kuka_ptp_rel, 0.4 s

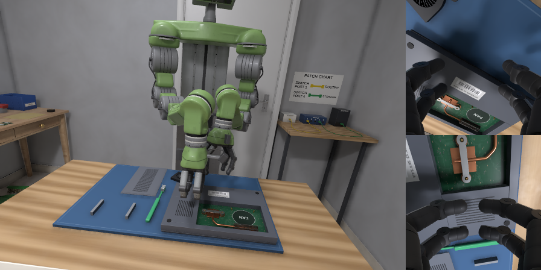R joints -18 8 64 35 44 -128 74, 582 -46 77, 11 0 -99, 97 -20 10, 12, tips 19 -14 130, 18 14 130, -18 14 130, -18 -14 130. L joints -24 -26 70 79 60 -147 15, 437 35 88, 16 -9 -98, -36 92 -15, 71, tips 18 44 147, 18 -43 147, -18 -43 146, -18 43 147. Torso joints 682. Base. Camera 1090 -68 426, -95 7 -31, 5 100 7

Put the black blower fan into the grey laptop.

R: PTP_REL {A1 8.99, A2 -16.36, A3 7.80, A4 14.52, A5 -3.23, A6 3.45, A7 -6.51}
R: GRIP(12.5)
L: PTP_REL {A1 -10.17, A2 1.89, A3 -5.88, A4 4.38, A5 -2.32, A6 2.13, A7 -18.03}
L: GRIP(71.6)
